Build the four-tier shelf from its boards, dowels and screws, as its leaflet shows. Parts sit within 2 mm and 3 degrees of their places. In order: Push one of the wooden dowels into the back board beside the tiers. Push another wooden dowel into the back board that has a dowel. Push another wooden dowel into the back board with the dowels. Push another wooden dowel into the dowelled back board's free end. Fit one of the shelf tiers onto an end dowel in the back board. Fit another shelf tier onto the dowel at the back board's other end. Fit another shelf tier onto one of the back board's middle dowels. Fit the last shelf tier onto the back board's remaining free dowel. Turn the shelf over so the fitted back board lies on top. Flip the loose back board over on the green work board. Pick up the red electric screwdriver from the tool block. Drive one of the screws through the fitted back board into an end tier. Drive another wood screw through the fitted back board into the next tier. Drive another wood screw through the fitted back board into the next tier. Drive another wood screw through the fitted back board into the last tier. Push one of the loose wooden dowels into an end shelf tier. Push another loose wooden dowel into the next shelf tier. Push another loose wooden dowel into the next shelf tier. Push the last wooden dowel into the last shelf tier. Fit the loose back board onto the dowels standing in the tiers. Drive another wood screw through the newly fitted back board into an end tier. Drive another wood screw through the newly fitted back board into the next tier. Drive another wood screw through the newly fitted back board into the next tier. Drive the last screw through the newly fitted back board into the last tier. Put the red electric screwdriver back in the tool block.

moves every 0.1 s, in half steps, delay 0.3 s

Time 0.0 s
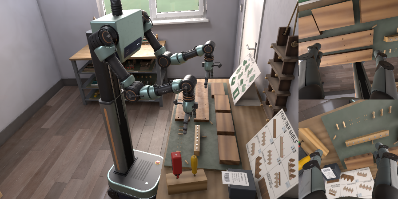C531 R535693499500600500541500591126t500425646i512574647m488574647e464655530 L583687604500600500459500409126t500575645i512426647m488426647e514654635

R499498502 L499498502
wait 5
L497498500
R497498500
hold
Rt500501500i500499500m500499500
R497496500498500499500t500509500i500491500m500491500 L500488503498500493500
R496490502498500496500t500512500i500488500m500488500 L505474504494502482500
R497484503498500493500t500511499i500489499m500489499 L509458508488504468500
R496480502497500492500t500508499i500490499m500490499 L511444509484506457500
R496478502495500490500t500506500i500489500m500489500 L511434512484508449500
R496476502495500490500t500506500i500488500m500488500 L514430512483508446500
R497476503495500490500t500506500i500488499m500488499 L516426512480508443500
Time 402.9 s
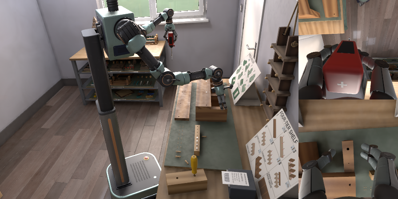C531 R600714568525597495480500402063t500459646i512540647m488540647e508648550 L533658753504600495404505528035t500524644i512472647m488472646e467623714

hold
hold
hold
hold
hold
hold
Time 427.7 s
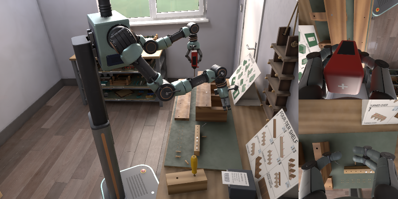C531 R596697547525597497488500401022t500479630i512518631m488518631e506648522 L562666659505600497402505522035t500525644i512472646m488472647e484625638

Rt500502499i500498499m500498499 B507514521
Rt500502500i500501500m500501500
Rm500501500
hold
hold
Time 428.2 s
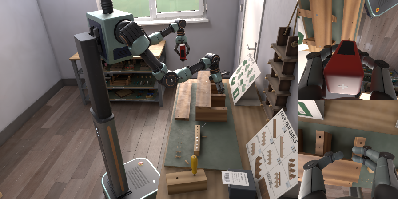C531 R597696581526597499500499400018t500481629i512516630m488516630e511648544 L550666688505600497401505510035t500525644i512472646m488472647e476625657

hold
hold
hold
hold
hold
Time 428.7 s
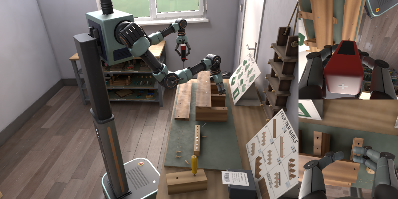C531 R598697579526597500499500400019t500482629i512518630m488517630e511648544 L551666686505600498401505510035t500525644i512472646m488472647e476625657

hold
hold
R497508500e505508504 L496506502e505504504
R497524503e505524504 L496524502e505522504
R496540502e505538504 L496540502e502536504
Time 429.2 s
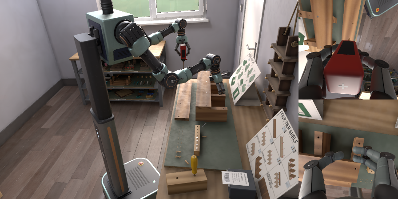C531 R598697579526597500499500400019t500482629i512518630m488517630e511648544 L551666686505600498401505510035t500525644i512472646m488472647e476625657

R497544500e505542504 L497544500e503540503
R498538499e503542503 L498536499t500467485i500529490e503538503
R497524497e505530504 L497522497e503526503
hold
hold
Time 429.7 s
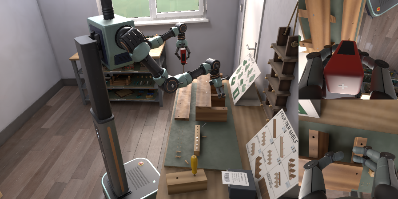C531 R598706579526597500499500400019t500482629i512518630m488517630e511657544 L551676686505600498401505510035t500525644i512472646m488472647e476634657

hold
R497500500
hold
R496498499500494500500
R493498496497482500500t500503499i500498499m500498499
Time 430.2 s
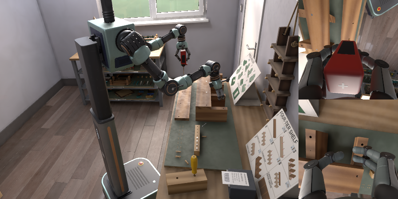C531 R598708579526597500499500400019t500482629i512518630m488517630e511659544 L551677686505600498401505510035t500525644i512472646m488472647e476636657

R488498490495468503500t500501500i500499500m500499500
R485498487493454505500t500504499i500497499m500497499
R481498486493444505500t500506497i500495498m500495498
R479498485492438503500t500499501i500500501m500500501
R478498483492436503500
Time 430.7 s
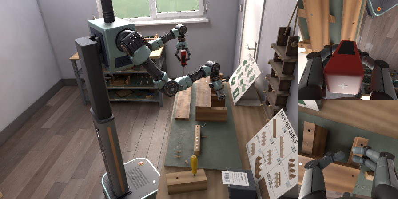C531 R596708578524597502520497402015t500484629i512516630m488516630e511660541 L551677686505600498401505510035t500525644i512472646m488472647e476636657

R479496485492434503500
R476498485492434503500
R476498485493434502500
R476498485493432502500
R478498483492432503500
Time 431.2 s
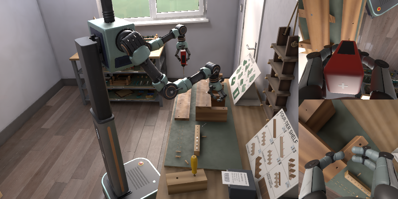C531 R591708574518598507571492430016t500483629i512516631m488516631e509661535 L551677686505600498401505510035t500525644i512472646m488472647e476636657

R478500483492432503500
R478500483493434502500
R478502483493434502500
R476502482493432502500
R478502483494432500500
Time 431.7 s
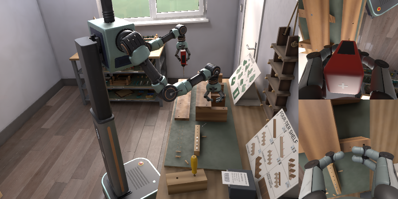C531 R585708570511599509598491482016t500483630i512516631m488516631e508661530 L551677686505600498401505510035t500525644i512472646m488472647e476636657

R479502482494434500500
R479504482494434500500
R480504483494434500500
R479504482494432500500
R480502480496432499500
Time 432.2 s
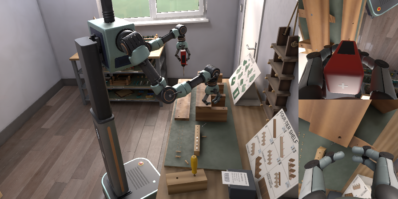C531 R580710566505600508591492541016t500483630i512516631m488516631e506662525 L551677686505600498401505510035t500525644i512472646m488472647e476636657

R480502480496432499500
R482502481497432500500
R480504483497432500500
R480504480497432500500
R482502481498434499500
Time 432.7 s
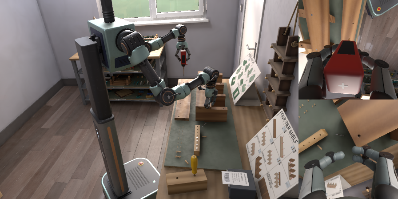C531 R576711561501600506551495586016t500483630i512516631m488516631e504662521 L551677686505600498401505510035t500525644i512472646m488472647e476636657

R483504483500432500500
R483506486500432500500
R484508488500434500500
R485512490501434498500
R487516491501434498500
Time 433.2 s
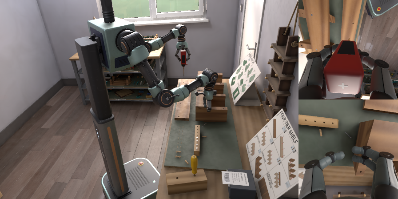C531 R571713556498600504492496600016t500483630i512516631m488516631e502662517 L551677686505600498401505510035t500525644i512472646m488472647e476636657

R488518495500432497500
R490524499500432497500
R493528502500432497500
R495534506500432497500
R494538510501434496500
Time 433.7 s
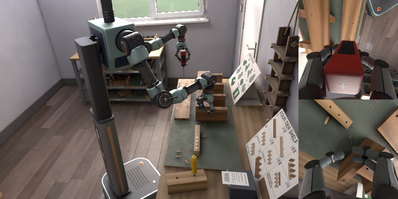C531 R569718555497600503437496578016t500483630i512516631m488516631e499663516 L551677686505600498401505510035t500525644i512472646m488472647e476636657

R494544513500432494500
R495544515498436496500
R495542515498444496500
R495542512498458496500
R496542507498476499500
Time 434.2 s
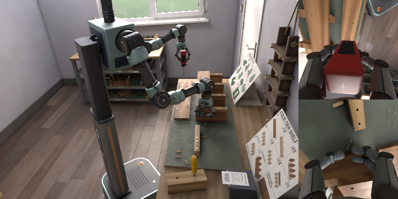C531 R568729557499600501404498529016t500483630i512516631m488516631e497665522 L551677686505600498401505510035t500525644i512472646m488472647e476636657

R497536503498490499500
R497518500
hold
hold
hold
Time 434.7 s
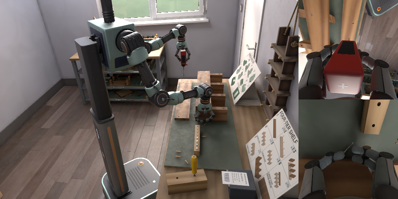C531 R568738559500600500400500509016t500483630i512516631m488516631e496666526 L551677686505600498401505510035t500525644i512472646m488472647e476636657

hold
hold
R499496502
hold
hold
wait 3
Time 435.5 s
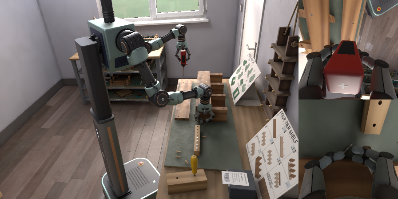C531 R568738559500600500400500509016t500483630i512516631m488516631e496666526 L551677686505600498401505510035t500525644i512472646m488472647e476636657

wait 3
R497504497500502500500
R495510496
R495516493500504500500
R495518493501504498500
R495518493501504498500
R495518496500504500500
R497516497
R497512500500502500500
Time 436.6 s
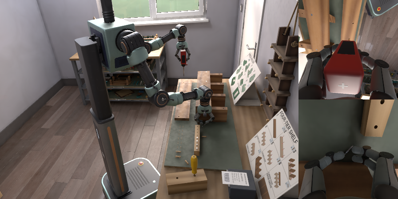C531 R567742558500600500401500511016t500483630i512516631m488516631e496666526 L551677686505600498401505510035t500525644i512472646m488472647e476636657

R498506499
R497506497
hold
hold
Rt500501500i500499500m500499500
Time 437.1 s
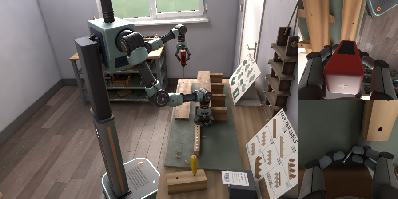C531 R567746557500600500401500513016t500483629i512516631m488516631e496666527 L551677686505600498401505510035t500525644i512472646m488472647e476636657

Rt500505500i500495500m500495500
hold
Rt500504500i500495500m500495500
Rt500503500i500495500m500495500
Rt500503500i500495500m500495500 Lt500467484i500528490m500529488
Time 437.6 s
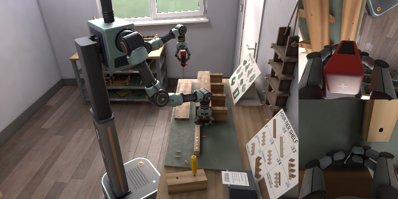C531 R567746557500600500401500513012t500485629i512515631m488514631e496666527 L551677686505600498401505510035t500525644i512472646m488472647e476636657

Rt500503500i500495500m500495500
Rt500504500i500495500m500495500
Rt500504500i500495500
Rt500504500
Rt500500499i500499499m500499499
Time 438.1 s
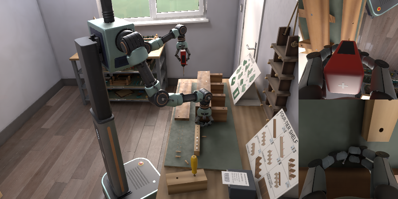C531 R567746557500600500401500513001t500490629i512508630m488507630e496666527 L551677686505600498401505510035t500525644i512472646m488473647e476636657

Rt500501498i500498498m500498498
Rt500502498
Ri500497499m500498499
hold
hold
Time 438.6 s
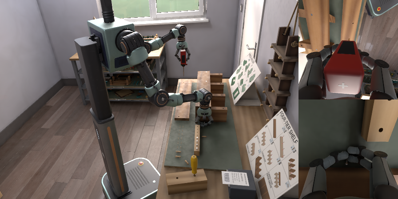C531 R567746557500600500401500513000t500491629i512507630m488505630e496666527 L551677686505600498401505510035t500525644i512472646m488473647e476636657

R501492493500502500500
R505486485500508500500
R509486471500516500500
R513490461500522500500
R517494456501528498500
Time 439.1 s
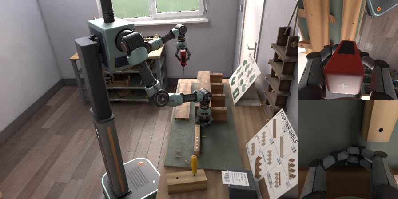C531 R568745557500600500401500515000t500491629i512506631m488505630e497666526 L551677686505600498401505510035t500525644i512472646m488473647e476636657

R517494462501532498500
R515496471500534500500m500497499
R515496476500536500500t500503499
R514498481500536500500t500504498i500497498
R511498481500536500500t500503499i500498499
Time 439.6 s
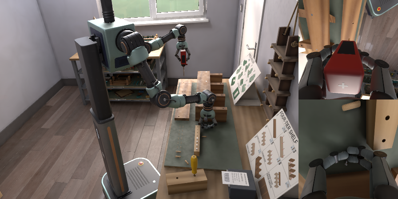C531 R572744547500600500407500537000t500492629i512506630m488505630e500664520 L551677686505600498401505510035t500525644i512472646m488473647e476636657

R513498479500536500500t500503498
R513498479500534500500
R513496482500534500500
R513496482498534499500
R511496481498534499500
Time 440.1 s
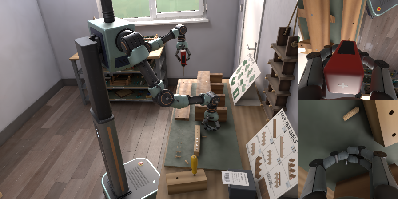C531 R576744542500600501424499565000t500492629i512506631m488505631e503662518 L551677686505600498401505510035t500525644i512472646m488473647e476636657

R511498481500534500500
R510500485500530500500
R508502488500524500500
R502506491
R498510496500504500500
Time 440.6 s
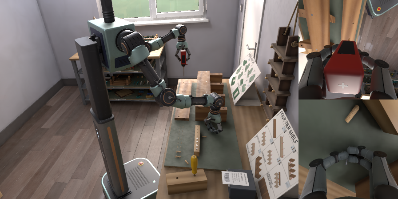C531 R580744537500600500447500585000t500492629i512506631m488505631e507660517 L551677686505600498401505510035t500525644i512472646m488473647e476636657

R497506500
hold
hold
hold
hold
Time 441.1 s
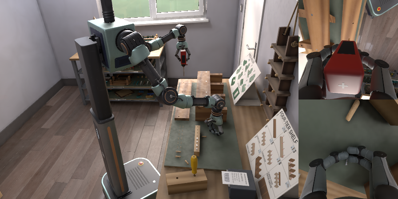C531 R581746536500600500454500589000t500492629i512506630m488505630e508660518 L551677686505600498401505510035t500525644i512472646m488473647e476636657

Rt500501499i500499499m500499499
Rt500499500i500501500m500501500
Rt500498500i500502500m500502500
Rt500497500i500503500m500503500
Rt500496500i500505500m500505500
